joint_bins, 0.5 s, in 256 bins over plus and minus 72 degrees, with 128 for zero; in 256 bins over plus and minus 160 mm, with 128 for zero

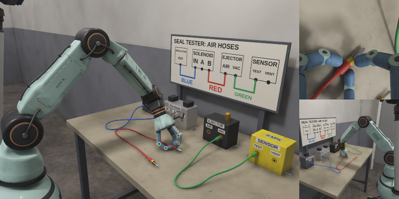R joints 5 29 100 129 -45 -2, 494 -185 858, 6 -57 -82, -82 -50 29, 20, tips 0 -20 131, 15 9 131, -15 9 131. Torso joints 196. Base. Camera -160 -843 1388, 59 75 -32, 79 -62 0

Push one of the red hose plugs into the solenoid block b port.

128 128 128 128 128 128 17 128 132 129 125 126 129 132 126 129 128 128 128 128
